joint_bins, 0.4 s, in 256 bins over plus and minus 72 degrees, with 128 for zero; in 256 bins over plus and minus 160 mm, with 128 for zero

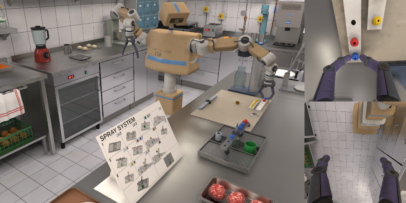R joints 149 26 -110 119 -71 49 92, 288 -192 289, 0 0 -100, 0 100 0, 126, tips 0 -74 146, 0 74 147. L joints 61 117 -111 58 -56 31 128, -103 757 35, -10 0 -100, -1 -100 0, 19, tips 0 19 146, 0 -17 147. Torso joints 551. Base. Camera 1849 1065 774, -76 -51 -40, -56 83 1

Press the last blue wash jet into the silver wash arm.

128 128 128 128 128 128 128 255 128 128 128 128 128 128 128 128 128 128 128 128 128 1 128 123 126 128 137 124 128 128 128 128
